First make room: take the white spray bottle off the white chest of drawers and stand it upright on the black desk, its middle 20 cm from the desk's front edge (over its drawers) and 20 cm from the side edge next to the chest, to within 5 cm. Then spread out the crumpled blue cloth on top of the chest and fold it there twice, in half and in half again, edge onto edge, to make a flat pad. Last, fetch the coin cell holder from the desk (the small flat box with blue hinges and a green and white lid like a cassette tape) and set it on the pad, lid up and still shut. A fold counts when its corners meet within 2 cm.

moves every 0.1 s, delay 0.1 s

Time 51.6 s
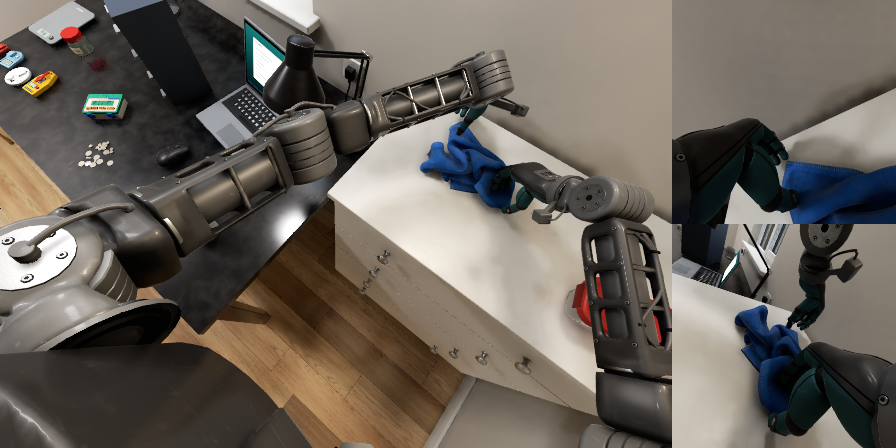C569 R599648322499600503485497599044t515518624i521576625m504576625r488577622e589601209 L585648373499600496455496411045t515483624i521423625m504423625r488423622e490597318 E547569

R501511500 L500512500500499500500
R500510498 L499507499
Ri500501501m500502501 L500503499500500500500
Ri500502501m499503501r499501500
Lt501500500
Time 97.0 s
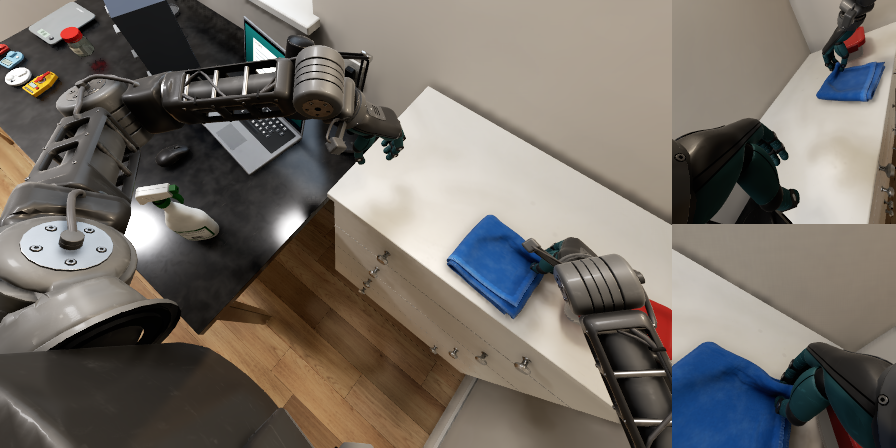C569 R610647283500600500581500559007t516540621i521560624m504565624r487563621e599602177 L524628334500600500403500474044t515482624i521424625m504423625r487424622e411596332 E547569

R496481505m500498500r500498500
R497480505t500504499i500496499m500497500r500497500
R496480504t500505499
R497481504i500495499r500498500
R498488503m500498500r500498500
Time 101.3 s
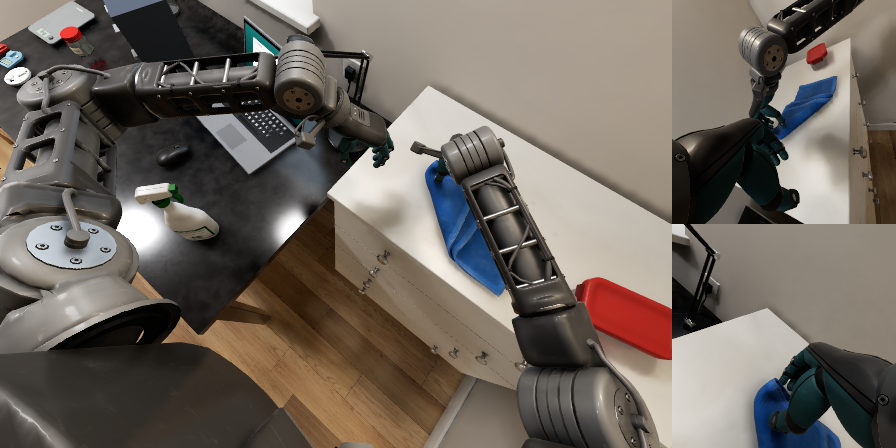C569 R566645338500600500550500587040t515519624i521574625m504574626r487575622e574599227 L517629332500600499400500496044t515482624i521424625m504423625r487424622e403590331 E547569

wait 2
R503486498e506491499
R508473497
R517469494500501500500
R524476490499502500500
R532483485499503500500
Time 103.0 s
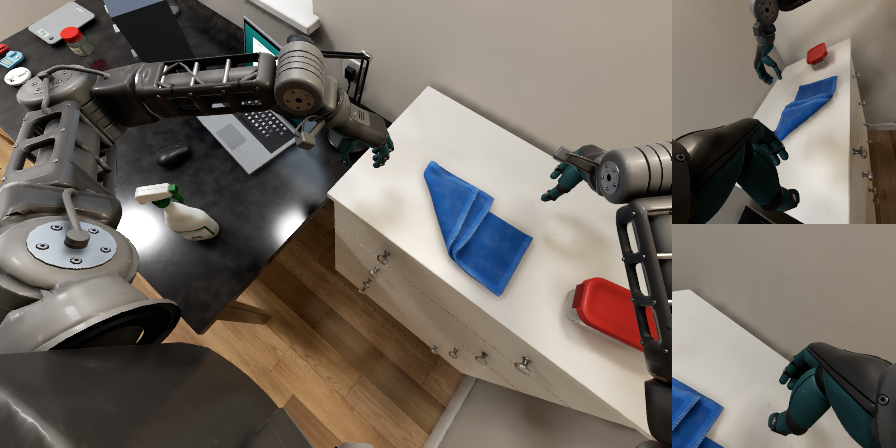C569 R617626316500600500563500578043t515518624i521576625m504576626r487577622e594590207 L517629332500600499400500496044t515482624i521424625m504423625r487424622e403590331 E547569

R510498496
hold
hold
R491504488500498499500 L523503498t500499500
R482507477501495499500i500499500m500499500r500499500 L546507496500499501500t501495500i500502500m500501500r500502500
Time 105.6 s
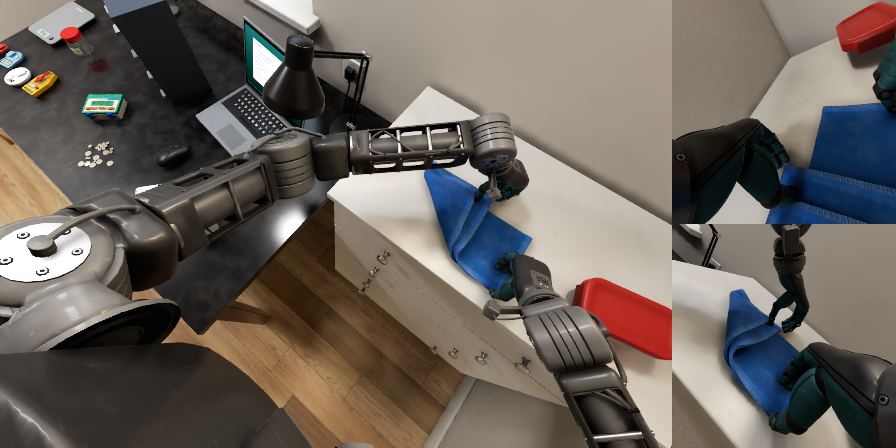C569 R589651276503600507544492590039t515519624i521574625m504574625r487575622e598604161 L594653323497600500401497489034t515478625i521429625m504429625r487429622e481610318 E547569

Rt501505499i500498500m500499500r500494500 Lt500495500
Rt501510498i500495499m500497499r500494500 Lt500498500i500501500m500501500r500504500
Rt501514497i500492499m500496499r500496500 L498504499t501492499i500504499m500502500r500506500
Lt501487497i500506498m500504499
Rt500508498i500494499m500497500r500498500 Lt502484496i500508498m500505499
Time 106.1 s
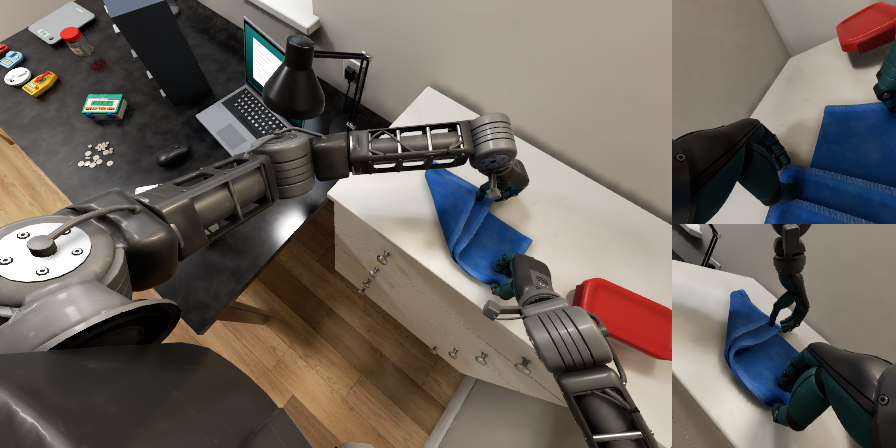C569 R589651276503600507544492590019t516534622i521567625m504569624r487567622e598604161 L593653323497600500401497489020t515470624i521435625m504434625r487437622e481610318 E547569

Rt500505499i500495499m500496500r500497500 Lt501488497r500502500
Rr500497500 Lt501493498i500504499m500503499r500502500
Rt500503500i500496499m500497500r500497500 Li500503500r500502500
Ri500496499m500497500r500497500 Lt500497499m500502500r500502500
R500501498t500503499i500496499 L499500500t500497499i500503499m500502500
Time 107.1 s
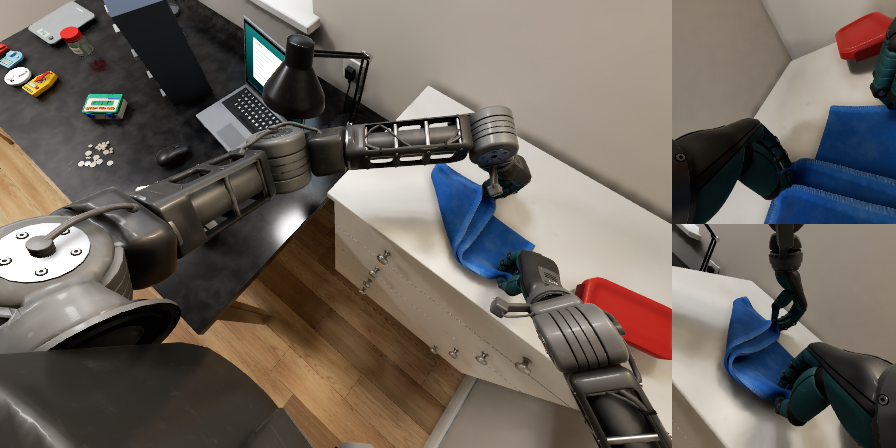C569 R590644276503600506544493590008t516539621i521562624m504563624r487561622e599602162 L591646323497600500401497489003t516459621i521441624m504441624r487442622e479607321 E547569

R502480502i500495499r500499500 L494481499i499505499m501502500r500501500
R501487501t500505499m500498500r500499500 L496488499r500502500
Ri500495499r500499500 Lt500494498m500502499
R500500500i500495499m500497499r500498500 Li500506498m500502499
Rt500506498i499494499 Lr500501500
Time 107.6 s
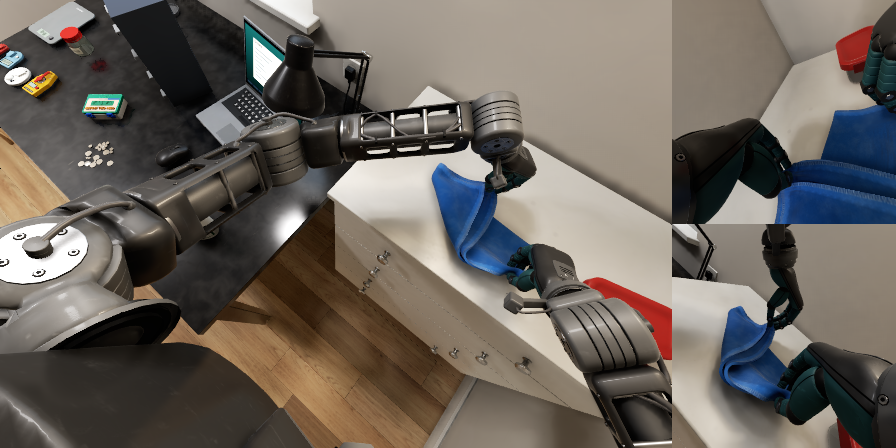C569 R590639277503600506544493590008t516539622i521561624m504562625r487559622e600599163 L589641323497600500401497489002t516458622i520441624m504442624r487444622e478606323 E547569

Rm500497499
Ri500494498r500499500
Rt501507498i500494498m500497499
R499502500 L494492499500499500500
R499506499 L480478497500497499500
R498510498i500494498r500499500 L468467495500496498500
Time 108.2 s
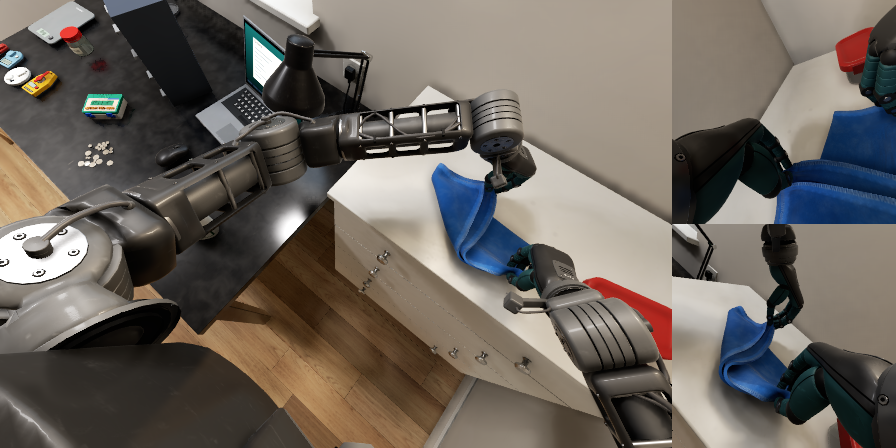C569 R590639277503600506544493590007t516539622i521560625m504560624r487557622e600599163 L588639322497600499401497488002t516458622i521441624m504442624r487445622e477606323 E547569

R498512497 L461466494500495498500
R498511497 L459472493500495498500
R499510497 L456482492500495499500
R498511497 L453494492500495500500
R498511497 L453503492500494501500
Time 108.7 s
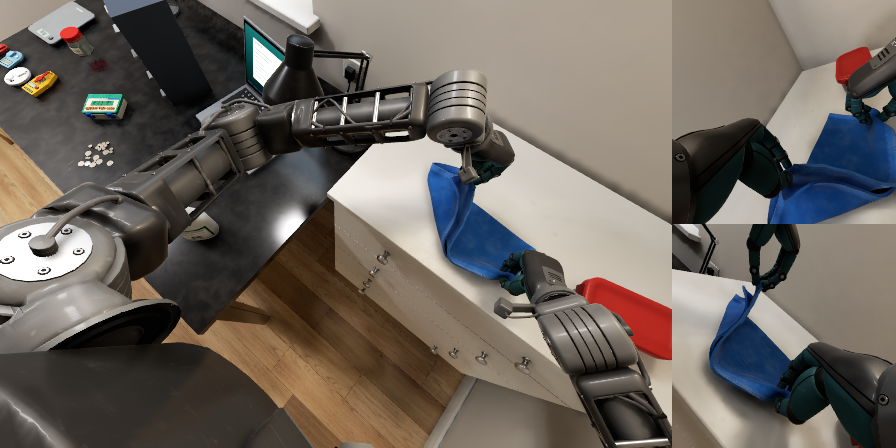C569 R589645276503600506544493590007t516539622i521560625m504560624r487557622e600601162 L567625319501600500402501480002t516458622i521441625m504442624r487445622e461606330 E547569

R498509498 L457511492499494501500
L463517493499495500500
L469522494500495500500
L474524494500496501500
L477525495500496501500
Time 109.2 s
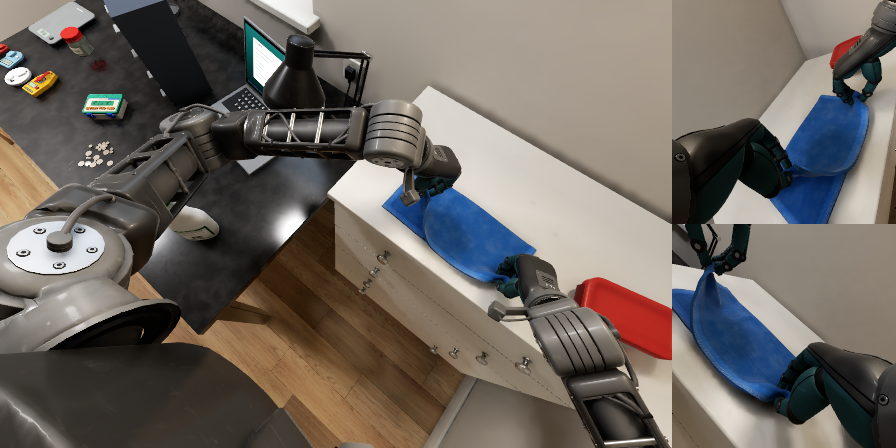C569 R589647275503600506544493590007t516539622i521560625m504560624r487557622e599602161 L547634315500600500405500470002t515458622i521441624m504442624r487445622e439611331 E547569

L478526495500496500500e473502497
L481522496500497500500
L489512498
Lm500502499
hold
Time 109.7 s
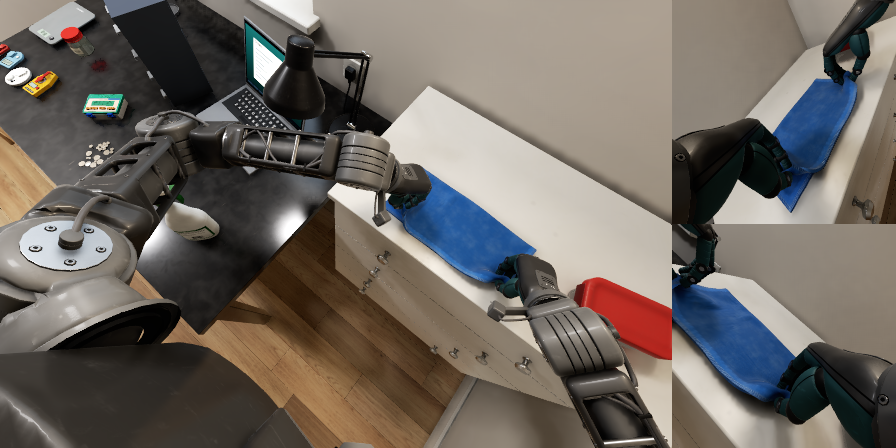C569 R589648275503600506544493590007t516539622i521560625m504560624r487557622e599602161 L539642313500600500406500466002t515458622i521441624m504442624r487445622e430611330 E547569

R500500499
hold
hold
L514485507
L527470515500502500500
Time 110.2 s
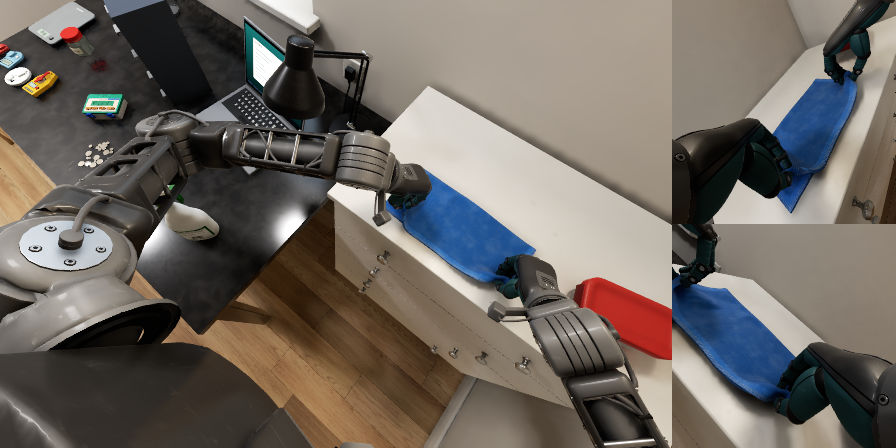C569 R589648275503600506544493590007t516539622i521560625m504560624r487556622e599602161 L541641314500600500406500466002t515458622i521441624m504442624r487445622e432611330 E547569

L537462519500503500500
L536467519500503500500
L538476518500503500500
L541485518500503499500
L545497518
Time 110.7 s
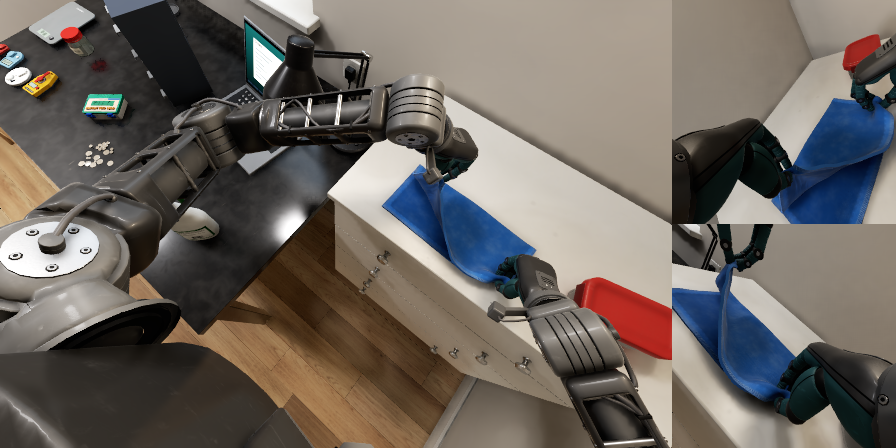C569 R589648275503600506544493590007t516539622i521560625m504560624r487556622e599602161 L558627323500600500405499470002t515458622i521441624m504442624r487445622e448608332 E547569

L546506518500502500500
L544513517
L541517517501501499500
L535523514501501499500
L529527512
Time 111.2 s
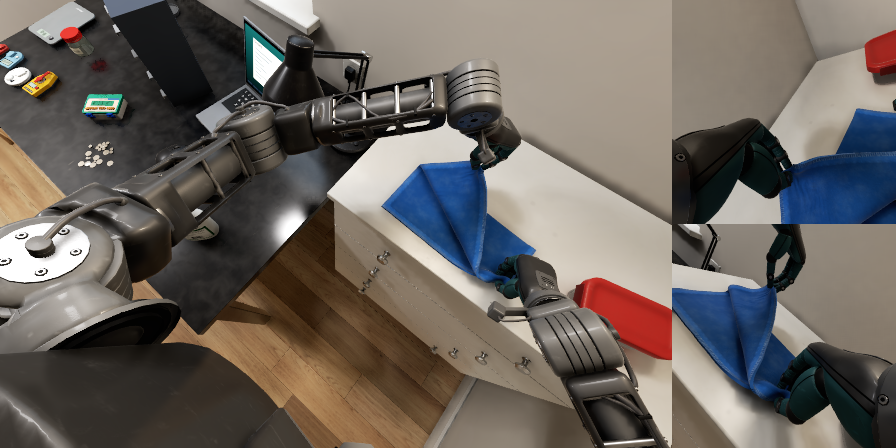C569 R589648275503600506544493590007t516539622i521560625m504560624r487556622e599602161 L582633332500600499404499473002t515458622i521441624m504442624r487445622e470606327 E547569

L525529511
L524531510
L523532509
L521529509
L513519506
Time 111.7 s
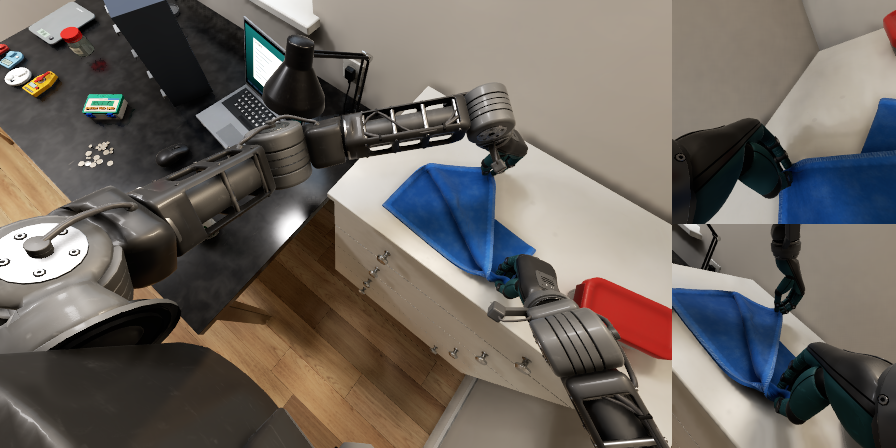C569 R589648275503600506544493590007t516539622i521560625m504560624r487556622e599602161 L593647337500600499404499474002t515458622i521441624m504442624r487445622e479607321 E547569

hold
Lt501493498
hold
Lm500502500
Rt500503499i500497499m501500500r500503500 Lt500499499i500502499m500499500r500497500
Rt499492501i500505500m500507501r500510500 Lt500511501i500494500m500491501r500490500
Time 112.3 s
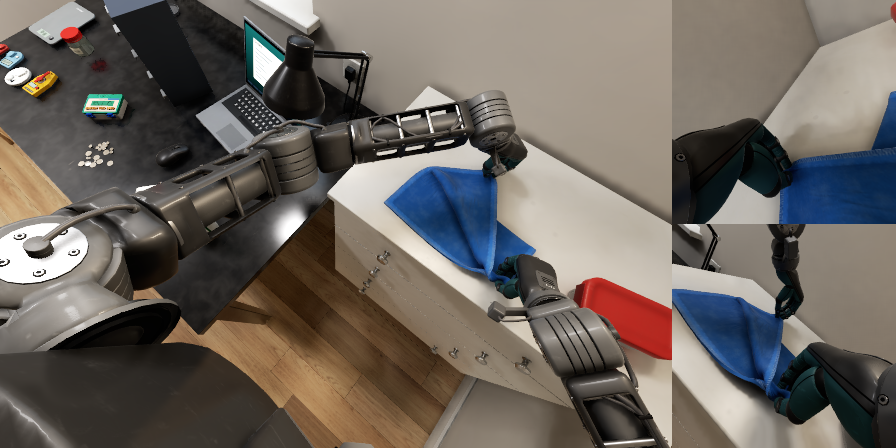C569 R589648275503600506544493590007t516539622i521561625m504560624r487557622e599602161 L595650338500600500404500474001t515458622i521441625m504442624r487445622e482607319 E547569

Rt499483502i500512501m500513501r500511500 Lt500520502i500486501m500485501r500487500
Rt499482502i500513501m500512501r500514500 Lt500520502i500486501m500486501r500485500
Rm500507500 L501500500r500489500
Ri500503500
Li500499500
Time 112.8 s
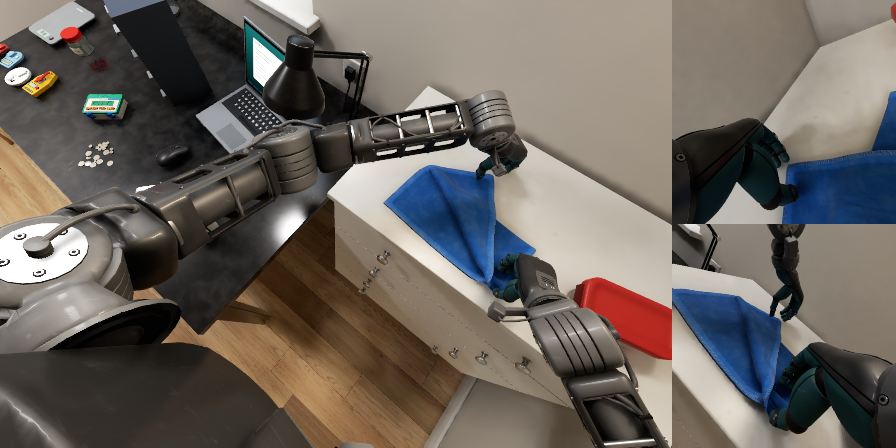C569 R589648275503600506544493590038t515521624i521574626m504574626r487573622e599602161 L595650338500600500404500474037t515479624i521427625m504426625r487427622e482607319 E547569

hold
hold
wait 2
R502486503 L496486500e495494507
R504473506500502500500 L490473500
R508468513500504500500 L482469501500501500500
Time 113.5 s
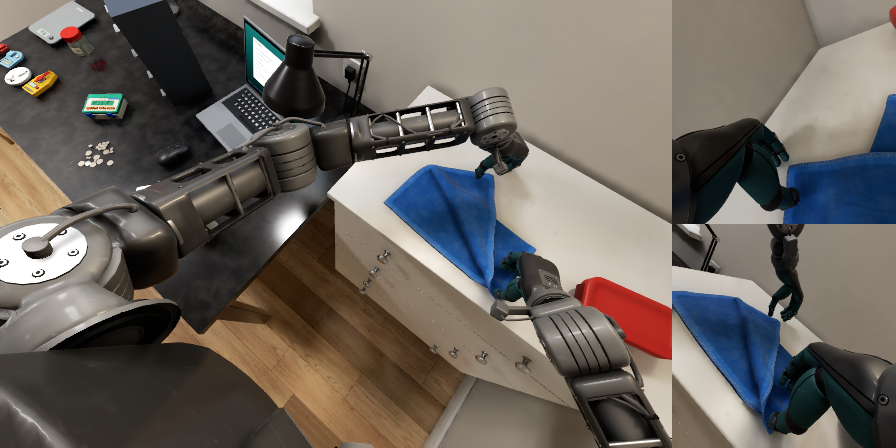C569 R590642276503600506545493589040t515519625i521574626m504574625r487574622e600600162 L594645338500600500404500474040t515481624i521426625m504426626r487425622e481605321 E547569

R511475517499506501500r500501500 L473476499t500501500i500499500
R515482523498509501500 L462484498500502500500
R518486528499511501500i500501500m500501500 L454488499500502500500i500499500m500499500r500499500
R520489532499512501500e500496537 L448492499
R522492532499512501500t500499500r500501500 L446493498499502501500i500499500
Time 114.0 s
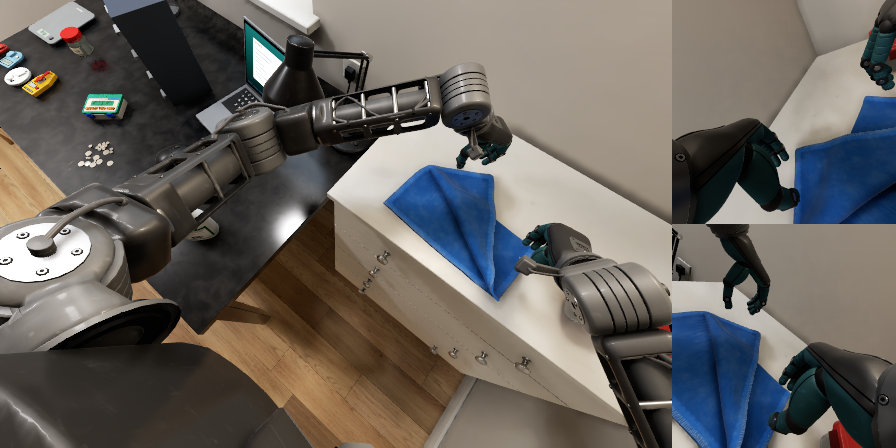C569 R596633286502600505556495582041t515519625i521575626m504575625r487575622e600599173 L577636337501600500403501476041t515481624i521425625m504425626r487425622e467606328 E547569

R522492533498512500500 L446494497499503501500
R522492533499513500500i500501500m500501500 L447493498t500501500m500499500r500499500
R522491533499513500500 L446494498500502500500e446491508
R523492532499513501500r500501500 L446494498500502500500e444488505
R522491533499512501500 L446494498500503501500
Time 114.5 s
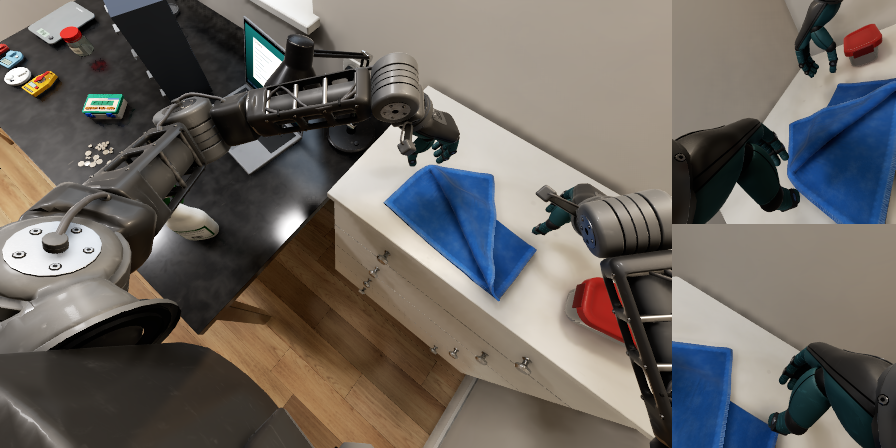C569 R608629303501600501573498568043t515518625i521576626m504576625r487576622e598597193 L549633336501600500402501480043t515482624i521424625m504424626r487424622e440607333 E547569

R520492530499511500500 L450494498
R513495519499507500500 L467496499
L487499499499501500500
R502500500500501499500
hold
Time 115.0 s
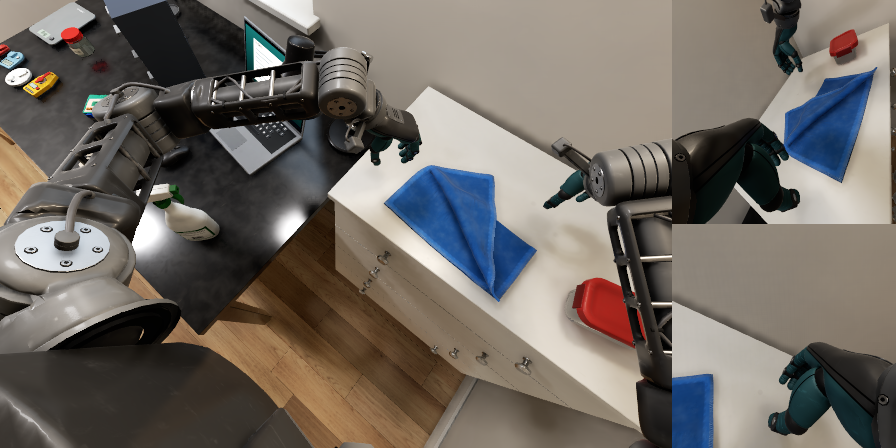C569 R614627313499600500581501558043t515518625i521576626m504576625r487577622e593592208 L533631335500600500402500482043t515482624i521424625m504424626r487423622e420601333 E547569

hold
hold
hold
R486509516500499501500 L505506490500502499500
R471518532499498501500 L510512480500505499500
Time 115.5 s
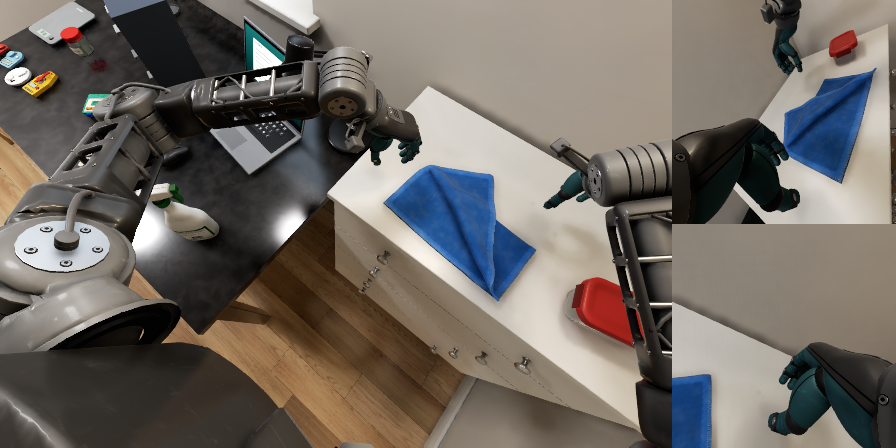C569 R615627313500600500582500558043t515518625i521576626m504576625r487577622e593592208 L533631335500600500402500482043t515482624i521424625m504424626r487423622e420601333 E547569

R461523541499497501500e474502537 L513515474500507499500
R463522540499497501500e471500537 L513514476500507498500
R467523536e470501534 L512518477500507498500
R471526530500498501500 L509523480500506498500
R482530518 L506531487
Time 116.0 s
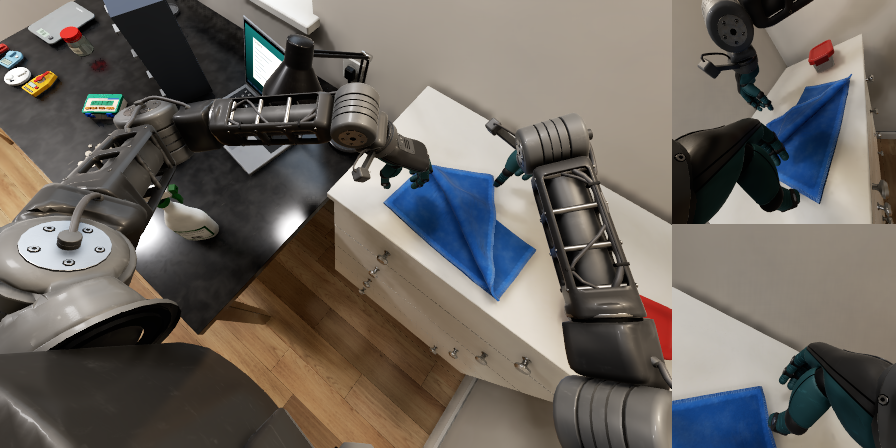C569 R595640333498600498579503561043t515518625i521576626m504576625r487577622e577593227 L539640322503600500400503495043t515482624i521424625m504424626r487423622e425607331 E547569

R493531507 L503535495
R499527501500500500500 L501531499500500500500
R500520500e497503501 L500522500
R500511501e499498501 L500511501
hold
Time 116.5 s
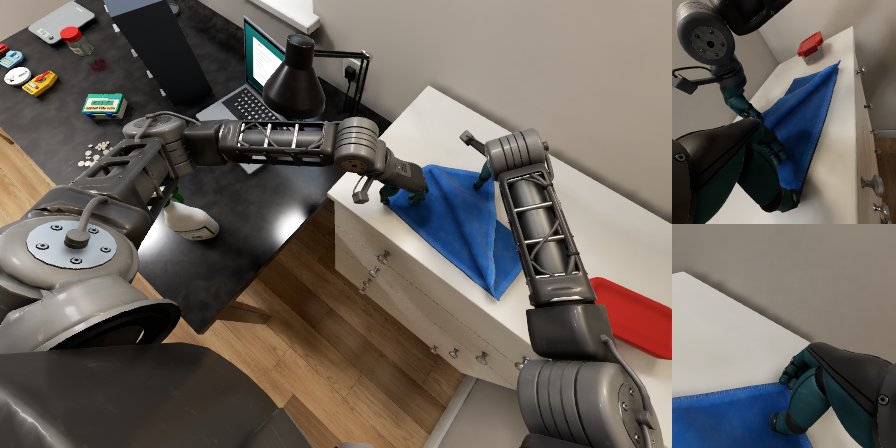C569 R594651336498600498579503562042t515518625i521576625m504575625r487577622e573597229 L540652320504600500400504496044t516483624i521424625m504424626r487423622e425612329 E547569

hold
R499504498m500503502
Rt501500500i500501500m500504502 Lt498499501
L498505499
Rt501505500i500496500m500498501r500494500 L498504499t498495500i500505500m500505500r500505500
Rt501506499i500497499m500500501r500493500 Lt499495500
Rt501512498i500494499m500498500 Li500501500m500501500r500506500
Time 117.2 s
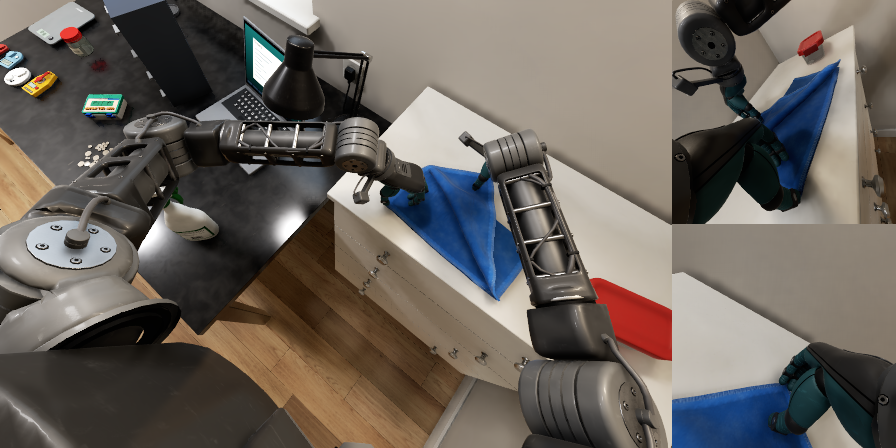C569 R594651336498600498579503562039t515519625i521574625m504573625r487574622e573596229 L540652320503600500400503496040t515482625i521427625m504427626r487426622e425612329 E547569

Rt501515497i499492499m500496500r500496500 Lt500489498i500504499m500502499r500505500
Lt501484497i500507499m500504499
Rt500508498i500494499m500496500r500497500 Lt501485497
Rt500502500r500496500 Li500505499m500504499r500503500
Rt499498501i500499500m500499501r500496500 Lt500498500m500503500r500504500
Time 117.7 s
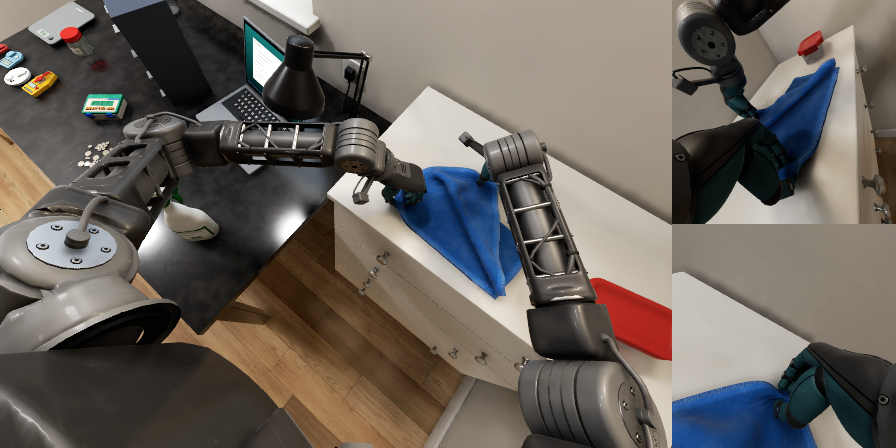C569 R594651336498600498579503562016t516535621i521565624m504567624r487567622e573596229 L540653320504600500400504496018t516466622i521434624m504431624r487432622e425612329 E547569

Rt499496502i500501501 Lt500503501i500501500r500504500
Rt499495502r500498500 Lt500505502i500500501
Rt500501500i500498500m500499501r500498500 Lt500500501i500502500m500502500r500502500
Rt501508498i500494499m500497500r500498500 Lt500494499i500505499m500503500
Rt501509498i500494499m500497500r500498500 Lt500493498i500506499m500504500r500502500
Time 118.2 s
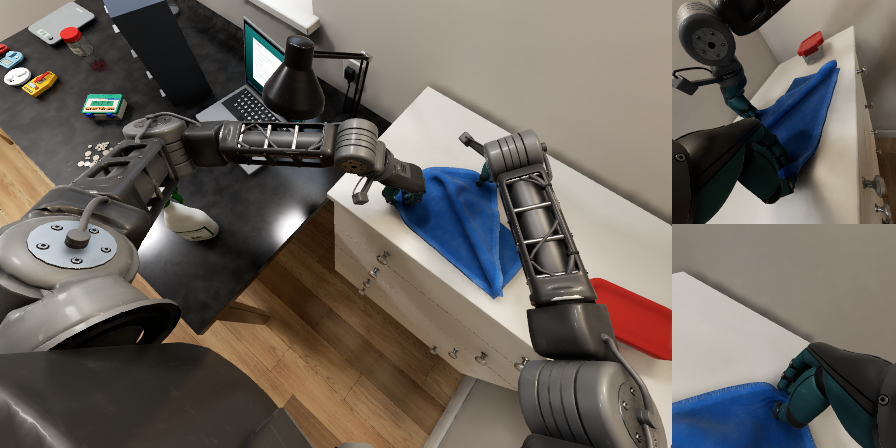C569 R594651336498600498579503562014t516534623i521563624m504565624r487562622e573596229 L540653320504600500400504496013t516464622i521437624m504435624r487437622e424612329 E547569

Rt501508498i500495499m500497500r500498500 Lt500494498r500502500
Ri500496499m500498500r500498500 Lt500496499i500504500m500503500r500503500
Rt500504499m500498501r500498500
R499497499t500504499i500497499r500498500 L498496499t500496499i499504499m500502500r500502500
R499486499m500499501 L498487499t501495499i499504499m500503500r500502500
R500477499t501504499i500496499m500498500r500498500 L499477500i500505499r500502500
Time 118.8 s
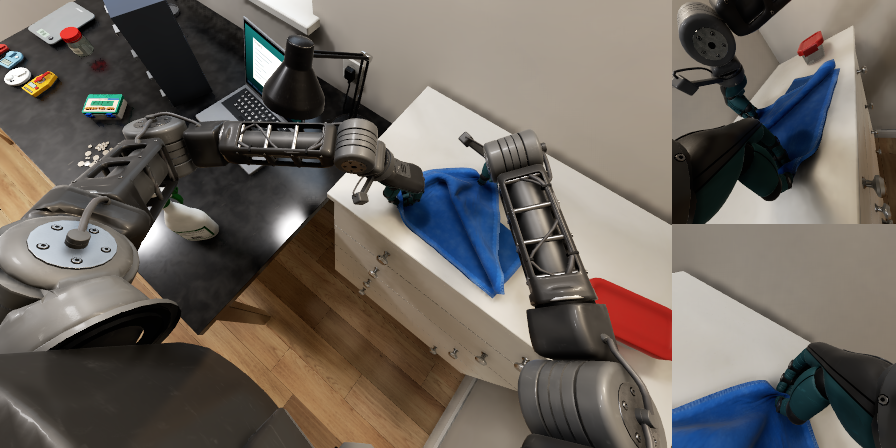C569 R594650336497600498579503562004t516541621i521559624m504560624r487559622e574596229 L540652320504600500400504496005t516460621i521441624m504439624r487441622e424611329 E547569

R501471500t501505499 L501472501
R501477500i499495499 L501477501t501494498i500506498m500503499r500502500
R500488500m500499500r500498500
Rt500505498i500494499m500498500 L499498500r500502500
Rt501506498
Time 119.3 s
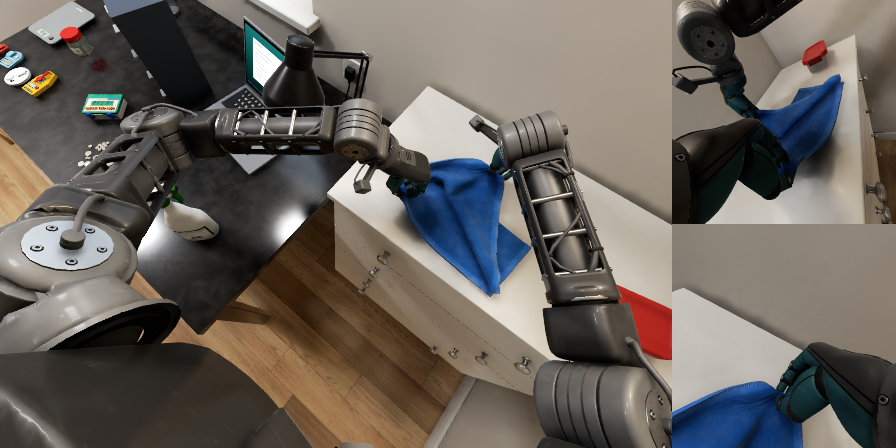C569 R594640335497600498579503562003t516541622i521559624m504559624r487557622e576592229 L540642321504600500400504496004t516460622i521442624m504441624r487444622e425609331 E547569

Ri500494498r500499500
Rt501507498i499494498m500498499r500499500 Lt500493498
hold
R500495495500499500500 L501495500
R502480481500497500500i500493498r500499500 L504480501500499500500
R505466467500495500500m500498500 L506465501500497501500m500503499
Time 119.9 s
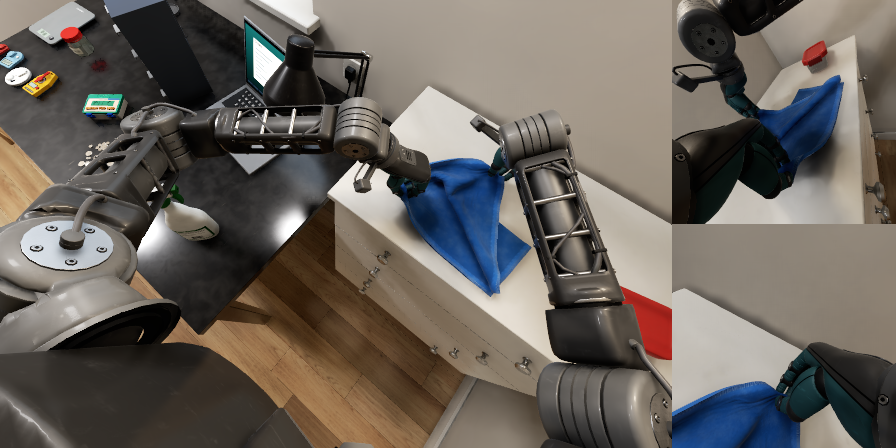C569 R593639334497600498578503562002t516541622i521558625m504558624r487555622e576592228 L540641321504600500400504496003t516459622i521441625m504441624r487445622e426609331 E547569

R507459459501494500500t501508498e537494460 L508458501500497501500
R505458458501493500500e534490460 L507458501500497501500
R505458458500493500500i499492498m500497499r500499500 L507458502500497501500i500507498
R505457459500493500500t500509497r500498500 L507458502500497501500e519485508
R505457459500493500500 L507458502500497501500
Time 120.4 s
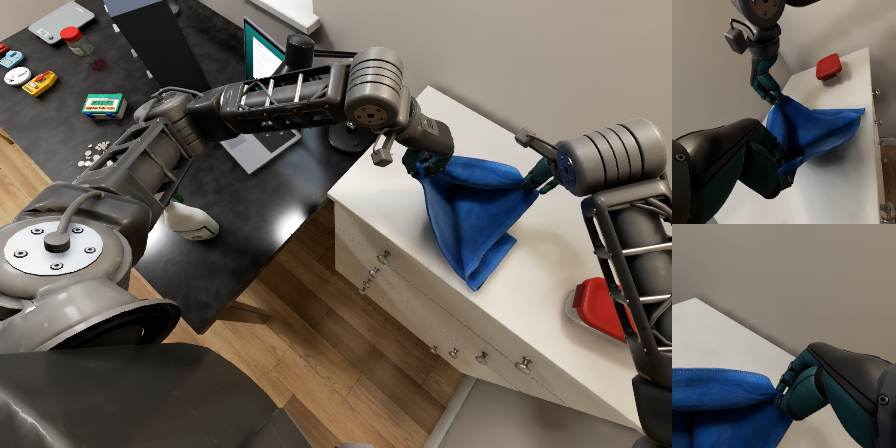C569 R596616312499600499570501571001t516541623i521558625m504556624r487554622e595588206 L544618322502600500401502490003t516459622i521441625m504441624r487445622e436602335 E547569

R505458459500493500500i500491497m501497499 L506458502500497501500r500501500
R505458459500494500500t500510496r500499500 L507459501500497501500
R504459460500494500500 L506459500500497500500
R503461461500494500500 L504462499500497500500t501493498
R501464463499495500500 L500465498500497501500r500504498
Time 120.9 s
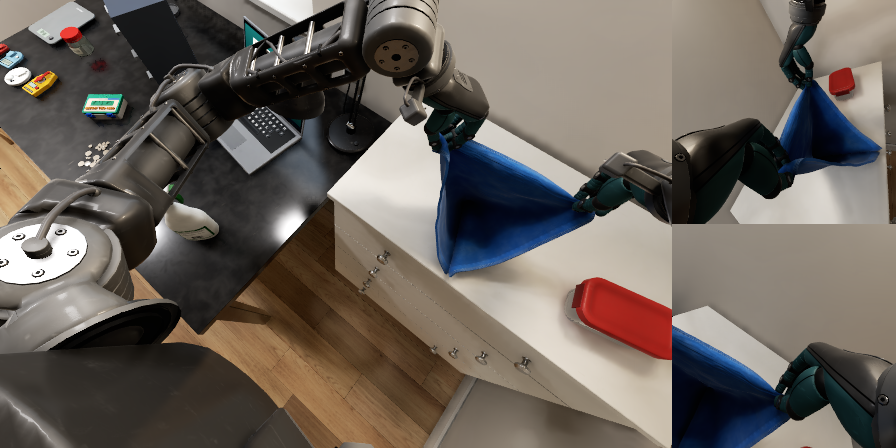C569 R598598293499600500562500578001t517541623i521558626m505555624r487552622e601584193 L547599322501600500401501485003t516459622i521442625m504441624r487443623e445596337 E547569

R499466465499496500500e507486476 L498468495
R496469469500497500500e506485477 L495470492500498501500t500492497
R493473471500498500500e504487482 L492474489i499507498m500504499
R491476474 L489478487
R488479477499499500500 L487480484
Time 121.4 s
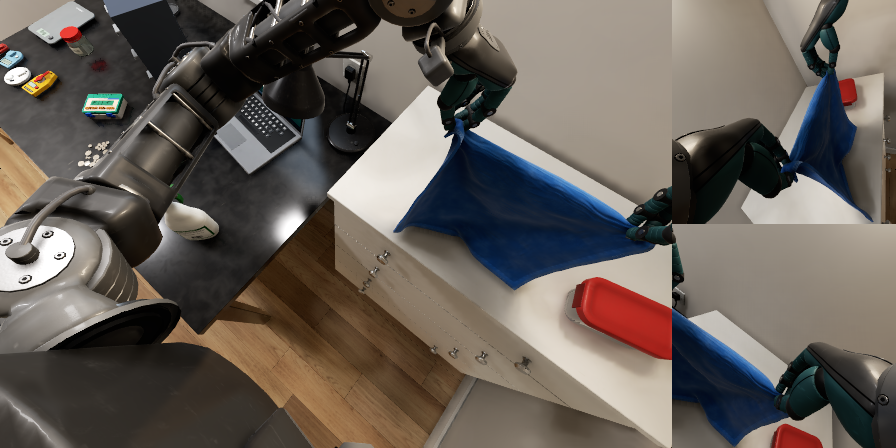C569 R595581276500600501557499582000t517541623i521558626m505555624r487552622e605577179 L545583317500600500402500482003t515459622i521442625m504441625r487447621e452588339 E547569

R486481478 L485482482
R485483479 L483484481
R487485482 L484486484
R493491489 L490492491m501504499
R498496496
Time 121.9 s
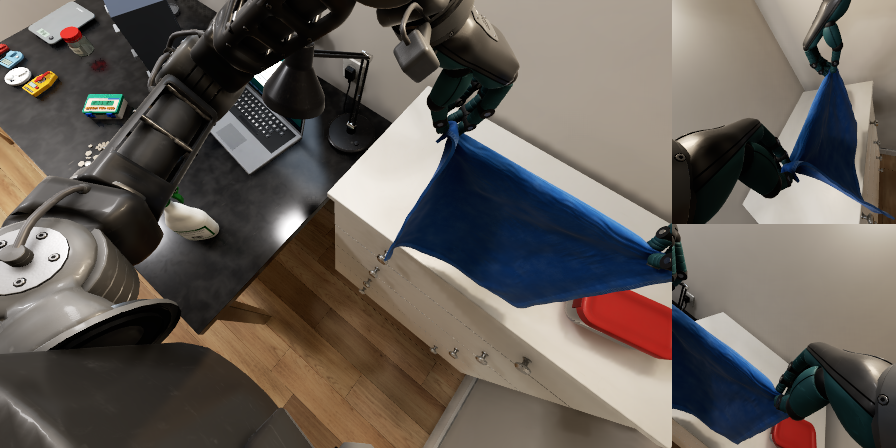C569 R588573267500600500557500582000t517541623i521558626m505555624r487552622e606574176 L538575309500600500402500482002t515459622i521441625m504442625r487447621e453584339 E547569

Lt501492497
Lm500504498
Li499508497
hold
L500501501
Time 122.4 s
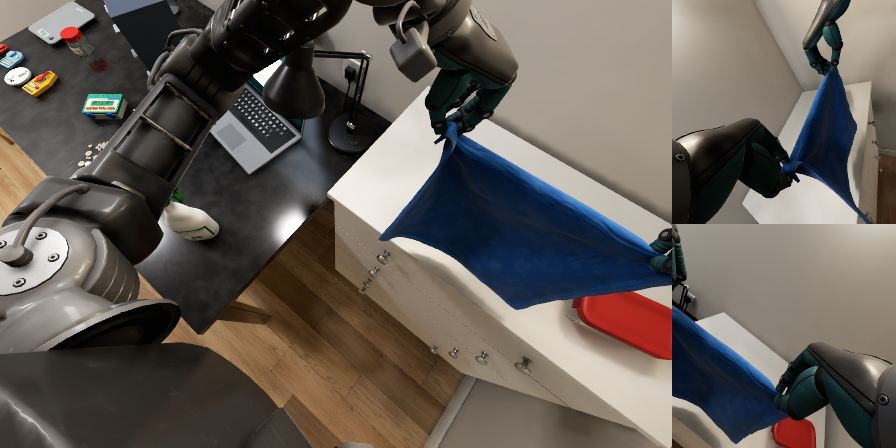C569 R588573267500600500557500582000t517541623i521558626m505555624r487552622e606573176 L538575309500600500402500482002t515459622i521442625m504442625r487447621e453584339 E547569

R504505503500501500500 L503505504500505500500
R508512508500503500500 L507512509500512500500
R511518512500504500500 L510518514500517500500
R513520515500505500500 L511521516501518500500
R515523517501505499500 L513523518502517499500
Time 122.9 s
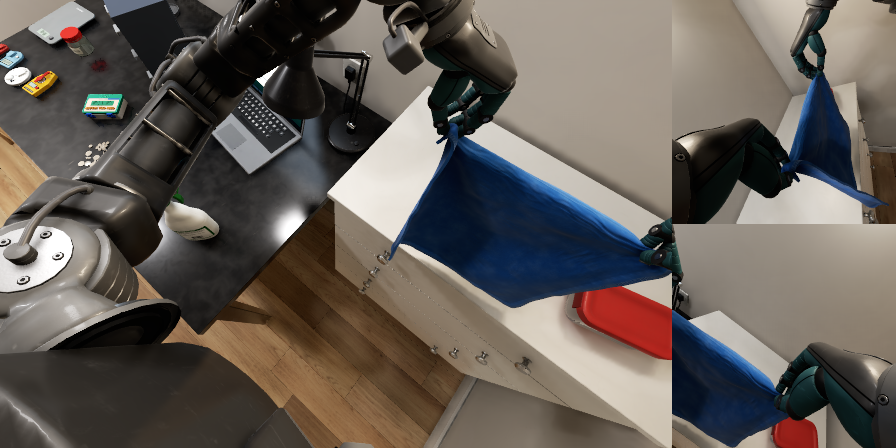C569 R592579271500600500561500580000t517541623i521558626m505555624r487552622e605576177 L541580313500600500400500503002t515459622i521441625m504442625r487447621e451588339 E547569

R516525518501505499500 L515526519503516499500
R517527519501506498500 L516528521503514499500
R519530521501506498500 L517530522504513499500
R521533524502506498500 L519533525505512498500
R522535526503507497500 L521536526505510497500
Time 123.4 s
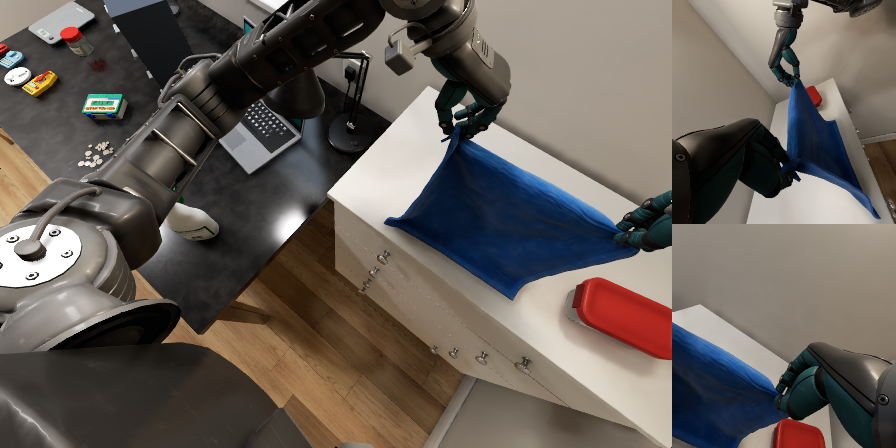C569 R600592281502600502568497574000t517541623i521558626m505555624r487552622e604582181 L550594323503600505404502527002t516458622i521441625m504443625r487447621e451594337 E547569

R523537527503507497500e496511513 L522538528506509497500
R524539528503508496500 L523540530507507497500
R526540530503508496500 L524541530507507496500
R526542530503508496500 L524542531507506496500
R526542530503507496500 L524542532507506496500
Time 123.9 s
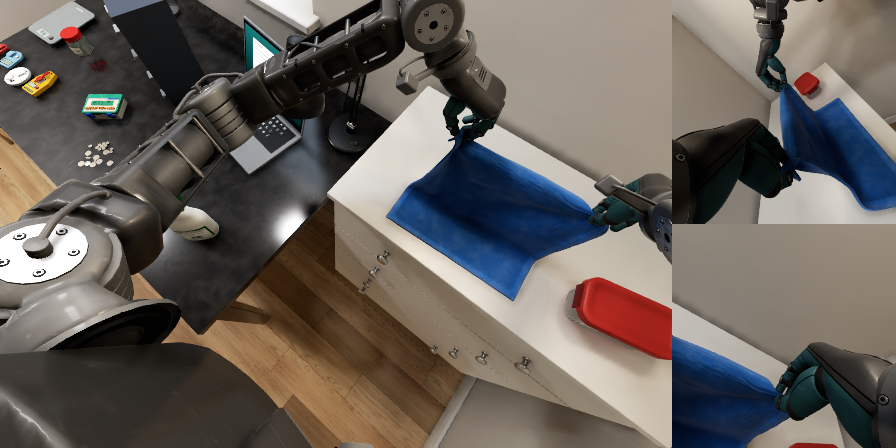C569 R612611296508599506576490564000t516541623i521558626m505555624r487552622e601589189 L562613338510598514408504540002t516458622i521441625m504443624r487447621e455601334 E547569

R526541530503507496500 L525543531507506496500
R526540530503508496500 L524542530507506496500
R525538529503507496500e488509525 L522539530507505496500
R523536527503506496500 L521537529507505496500
R523534525503506496500 L521535527506504496500
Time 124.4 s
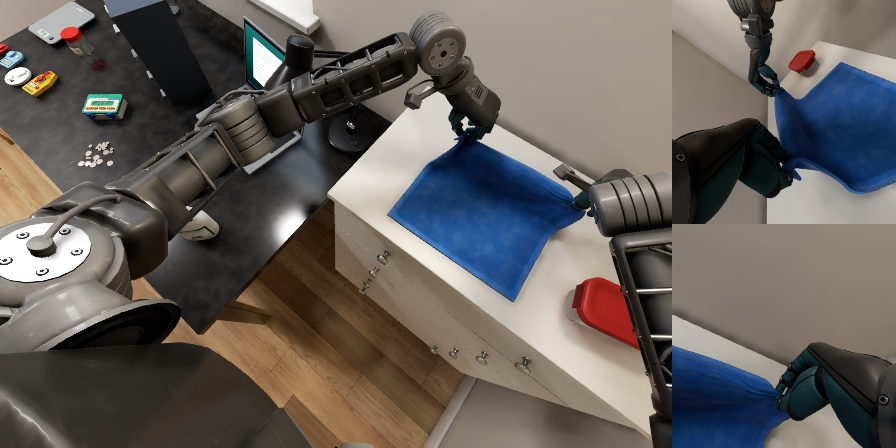C569 R624629310514599509582483555000t516541623i521558626m505555624r487552622e597594199 L573630351518596522413505548002t516458622i521440625m504443624r487447621e461604331 E547569

R521532524503506496500 L519533525506503497500
R520529523503505496500 L518530524506502497500
R519526522502504496500 L517527524505502497500
R518524520502503496500 L516525522505501497500
R513517514 L510518516504500498500
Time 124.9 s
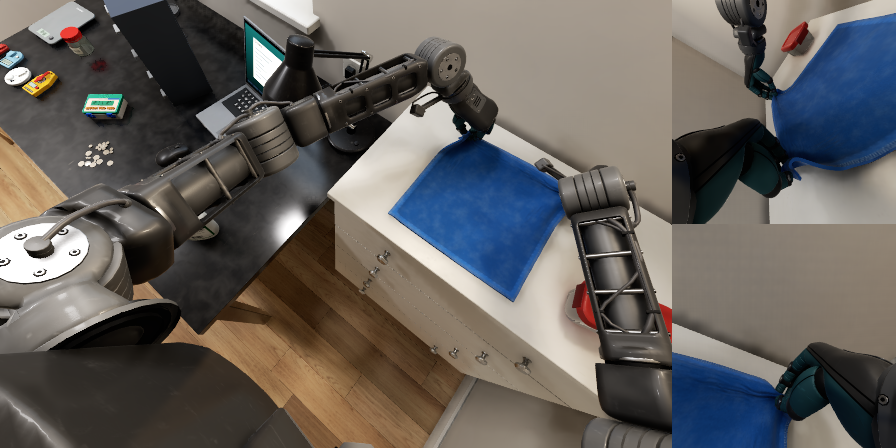C569 R634643322520597512585477547000t516541623i521558626m505556625r487552622e588597213 L584645363525593528416506553001t516458622i521440625m504444624r487447621e472605326 E547569

R507509505501501498500 L504510508
hold
hold
hold
R494487490498495501500 L491488492498496501500
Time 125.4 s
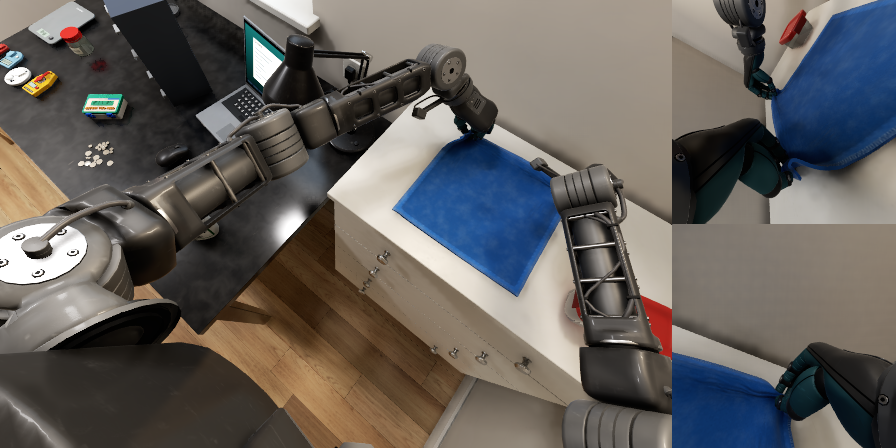C569 R636646325522597513585474546000t516542623i521558626m505556625r487552622e584598218 L586648366526592531416506553001t516458622i521440625m504444624r487447621e477604324 E547569

R487474481497488502500e526494466 L484475483495491502500e470503513
R483467474496485503500e529490459 L479468477494489503500
R482469474496484503500 L479470476493489503500
R480472473496484503500 L477474475492488503500
R480478472495483503500 L476480474492487503500
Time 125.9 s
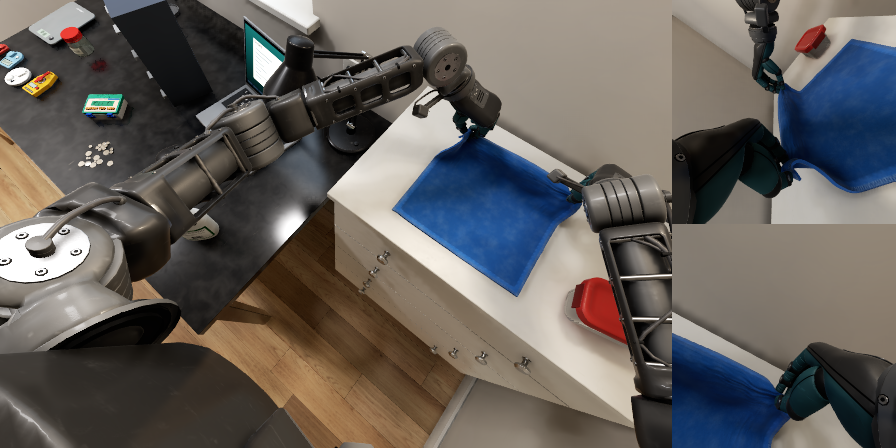C569 R627632313516598512572480567000t516541623i521558626m505555624r487552622e596595200 L577633355517595524408507537001t516458622i521441625m504444624r487447621e463605330 E547569

R478486470495482504500 L475487471492487503500
R477491469495482504500 L474493471492487503500
R477498469495482504500e510496465 L474499471492488504500
R478502470496483503500e508496468 L475504472492488504500
R480508473496485503500 L478508475493489503500
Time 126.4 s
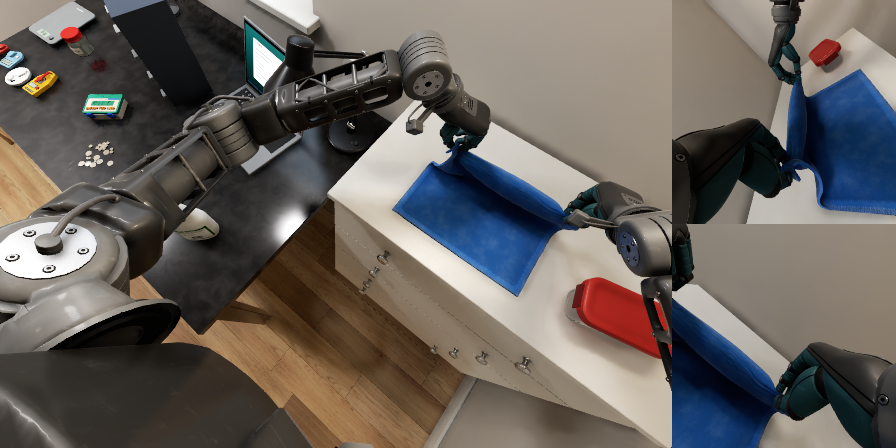C569 R615628298508599508549489587000t517541623i521558626m505555624r487552622e602592183 L564629339508599514401506516002t515458622i521441625m504443624r487447621e451608332 E547569

R482511476496487503500 L480512478494491502500
R485516481497489503500 L483516482495493502500
R488518483498491502500 L486519484496493502500
R489520484498491502500 L487521485496494502500
R489520485497491502500 L487522486496494502500
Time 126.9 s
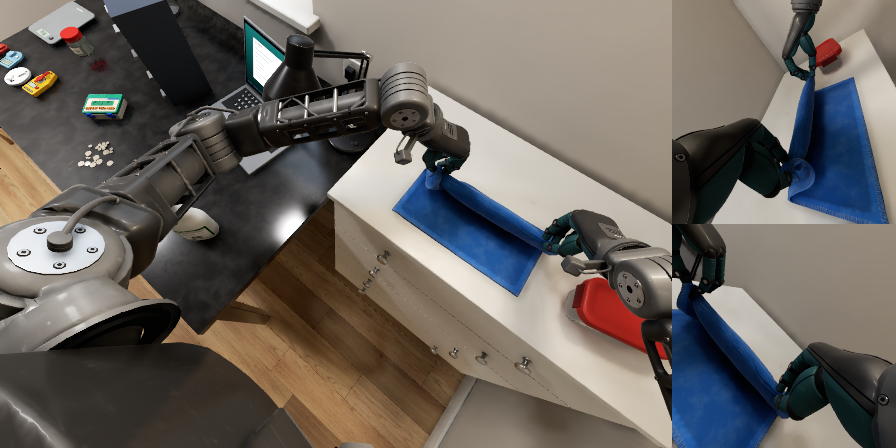C569 R607635288503600504532495595000t517541623i521558626m505555624r487552622e602594173 L556637329504600506400504502002t515458622i521441625m504443624r487447621e443612330 E547569

R490520485497492501500 L487521487497494502500
R489521485498492501500 L487521487497494502500
R489521485498492502500 L487521486497494502500
R490520486498493502500 L488521487497495502500
R494513491498495501500 L492514492498497501500
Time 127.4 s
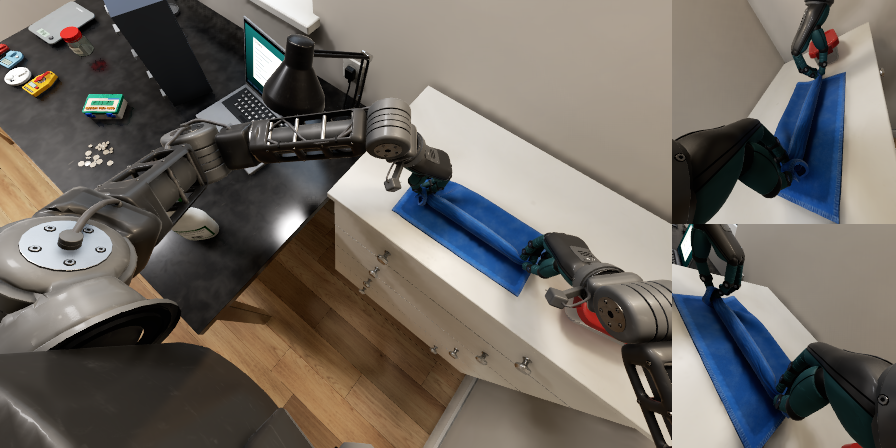C569 R601645281500600501519499598000t518541623i521558626m505554624r487552622e601597167 L550646322500600501400500492002t515458622i521441625m504443625r487447621e438616327 E547569

hold
R501501499500500500500
hold
hold
R510487511501507499500 L507487511503505499500
